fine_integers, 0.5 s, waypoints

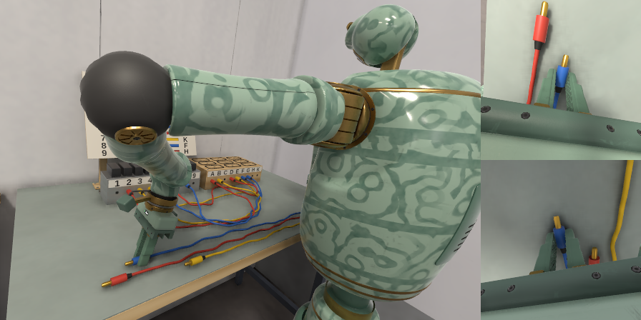R 310 -326 13, 3 -16 -99, -99 -15 0, 15. L 303 455 14, 0 27 -96, 100 1 0, 16. Base. Camera -158 632 378, 71 -67 -23, -65 -74 15
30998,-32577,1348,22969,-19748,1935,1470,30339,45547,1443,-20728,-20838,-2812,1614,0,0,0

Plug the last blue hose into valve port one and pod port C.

32560,-32253,3683,23090,-19686,2010,0,32127,45464,3903,-20661,-20971,-2791,0,28,-7,-3
